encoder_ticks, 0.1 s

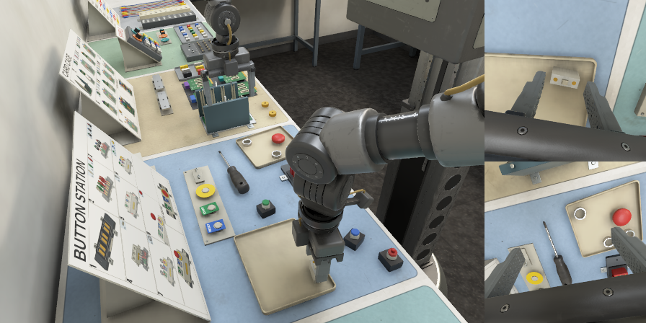R joints 106 24 -126 114 -58 2 -89, 467 -196 171, 0 0 -100, -100 7 0, 110. L joints 81 38 -111 98 -64 -11 135, 485 288 48, 0 0 -100, 24 97 0, 50. Torso joints 865. Base. Camera 723 616 617, -25 -74 -62, -92 37 -8
3251,2318,618,3350,1390,2068,1030,110,2966,2475,782,3162,1316,1924,3589,50,865,0,0,2048

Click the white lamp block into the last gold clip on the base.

3251,2318,618,3351,1390,2067,1030,110,2943,2469,780,3139,1335,1913,3572,50,865,0,0,2048
